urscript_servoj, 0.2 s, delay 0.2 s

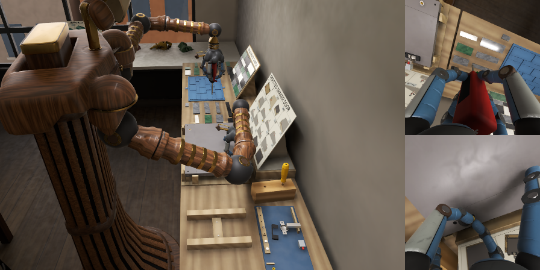R joints 14 63 -84 93 63 -96 65, 619 97 79, 0 0 -100, 98 19 0, 3, tips 0 -11 163, 140 0 163, 1 12 163, -139 0 162. L joints 79 101 -99 90 101 -82 -25, 618 643 281, -2 0 -100, -83 56 2, 35, tips 0 30 176, 27 -2 176, -1 -25 176, -27 1 176. Torso joints 401. Base. Camera 181 -1121 1097, 17 80 -57, 98 -21 -1
servoj([0.2428, 1.0950, -1.4709, 1.6186, 1.0955, -1.6806, 1.1318]) # right
rq_move(251) # right
set_thumb([0.000, -0.011, 0.163]) # right
set_index([0.140, 0.000, 0.163]) # right
set_middle([0.001, 0.012, 0.163]) # right
set_ring([-0.139, 0.000, 0.162]) # right
servoj([1.3718, 1.7709, -1.7251, 1.5640, 1.7707, -1.4377, -0.4378]) # left
rq_move(209) # left
set_thumb([0.000, 0.030, 0.176]) # left
set_index([0.027, -0.002, 0.176]) # left
set_middle([-0.001, -0.025, 0.176]) # left
set_ring([-0.027, 0.001, 0.176]) # left
set_torso([0.401])
set_base([0.000, 0.000, 0.0000])

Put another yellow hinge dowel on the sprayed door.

servoj([0.2429, 1.0861, -1.4764, 1.6119, 1.0858, -1.6722, 1.1273]) # right
rq_move(255) # right
set_thumb([0.000, -0.010, 0.162]) # right
set_middle([0.000, 0.011, 0.162]) # right
set_ring([-0.139, 0.000, 0.163]) # right
servoj([1.3719, 1.7719, -1.7242, 1.5641, 1.7714, -1.4387, -0.4377]) # left
rq_move(228) # left
set_thumb([-0.001, 0.008, 0.164]) # left
set_index([-0.006, 0.000, 0.155]) # left
set_middle([0.000, 0.007, 0.156]) # left
set_ring([0.006, 0.001, 0.155]) # left
